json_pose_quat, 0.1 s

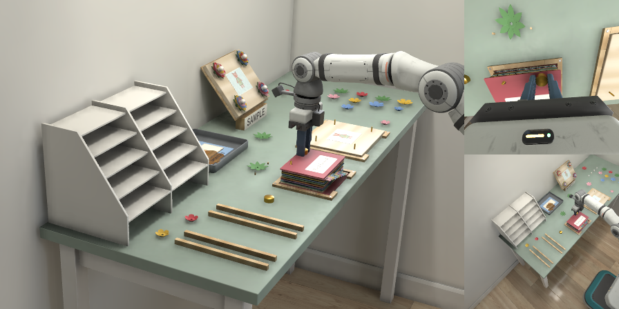R 723 -209 60, 0 0 -100, -8 -100 0, 23. Base. Camera 153 1552 823, 37 -84 -39, -91 -41 3
{"arm": {"position": [0.723, -0.209, 0.060], "rotation": [0.000, 0.999, -0.039, 0.001], "gripper": 0.023}, "base": [0.000, 0.000, 0.000]}

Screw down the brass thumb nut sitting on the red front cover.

{"arm": {"position": [0.723, -0.209, 0.061], "gripper": 0.033}}
